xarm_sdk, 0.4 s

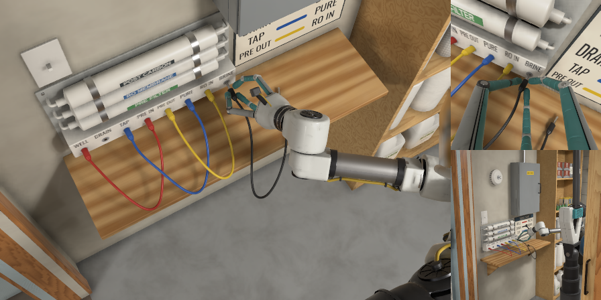R 690 -218 879, 82 13 -55, 5 -99 -16, 18, tips 0 -17 199, 12 6 199, -12 10 199. Base. Camera 61 162 2092, 37 -21 -90, -49 -87 0
arm.set_servo_cartesian([690.0, -217.7, 879.4, -163.7, -54.8, -10.5])
arm.set_gripper_position(87)
arm.move_thumb(0.0, -16.7, 199.1)
arm.move_index(12.1, 6.3, 198.6)
arm.move_middle(-12.4, 9.5, 199.0)
base.move(0.0, 0.0, 0.0)

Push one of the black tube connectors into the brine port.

arm.set_servo_cartesian([670.5, -217.3, 876.5, -151.2, -71.9, -26.1])
arm.set_gripper_position(92)
arm.move_thumb(0.0, -16.9, 199.1)
arm.move_index(13.5, 7.0, 198.6)
arm.move_middle(-13.2, 9.4, 198.0)
